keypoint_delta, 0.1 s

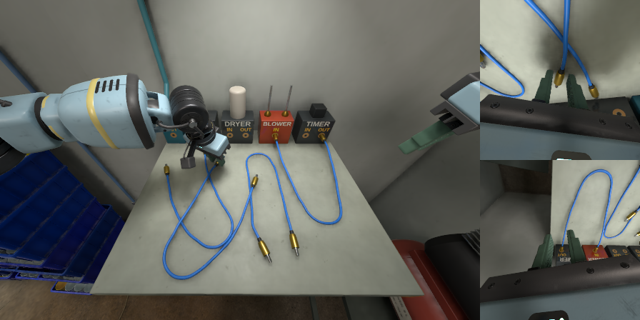R 326 191 228, -8 96 27, -95 0 -31, 25. L -72 359 353, 15 96 25, -86 0 51, 25. Base. Head 0 45. Camera 382, 0 71 70, 100 0 0

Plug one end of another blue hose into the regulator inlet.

L500506500 B500500500
